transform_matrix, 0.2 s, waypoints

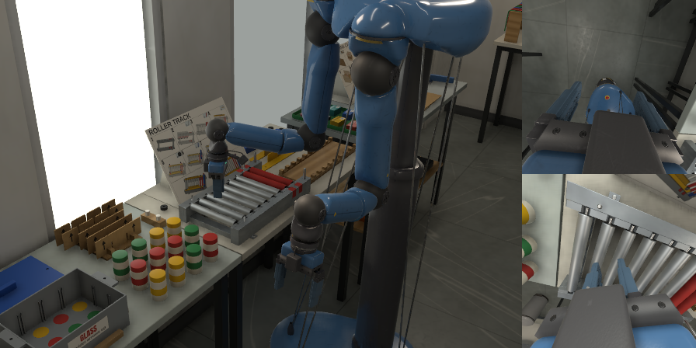R 415 -206 104, 0 1 -100, -30 -95 -1, 31. L 302 402 147, 13 11 -99, 64 -77 0, 94. Base. Camera 623 1502 1081, -18 -87 -47, -98 19 2
right matrix: 0.955 -0.297 -0.002 0.415 -0.297 -0.955 0.008 -0.206 -0.004 -0.007 -1.000 0.104; gripper: 0.031
left matrix: 0.760 0.636 0.130 0.302 0.627 -0.771 0.107 0.402 0.168 0.000 -0.986 0.147; gripper: 0.094
base: 0.000 0.000 0.000

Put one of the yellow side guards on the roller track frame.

right matrix: 0.859 -0.512 -0.003 0.384 -0.512 -0.859 0.000 -0.259 -0.002 0.001 -1.000 0.111; gripper: 0.026
left matrix: 0.760 0.636 0.130 0.302 0.627 -0.771 0.108 0.401 0.169 0.000 -0.986 0.148
